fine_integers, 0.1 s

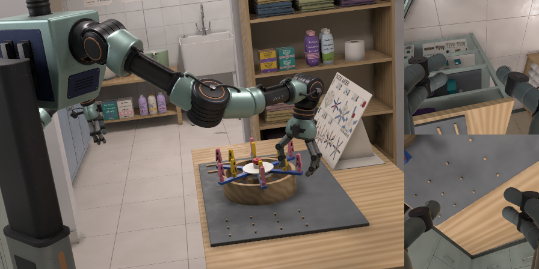R 393 -593 184, -14 14 -98, 6 -99 -15, 69, tips 0 -44 146, 12 43 147, -12 43 147. L 418 277 175, 25 0 -97, 79 58 20, 54, tips 0 36 145, 12 -35 147, -12 -35 146. Base. Camera -915 -1379 789, 72 62 -30, 62 -78 -12
39276,-59324,18417,-29831,-1037,1980,6928,0,-4374,14554,1152,4277,14682,-1151,4251,14675,41757,27740,17497,13413,25852,1639,5441,0,3622,14499,1151,-3522,14655,-1152,-3536,14626,0,0,0

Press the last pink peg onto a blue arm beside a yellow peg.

done
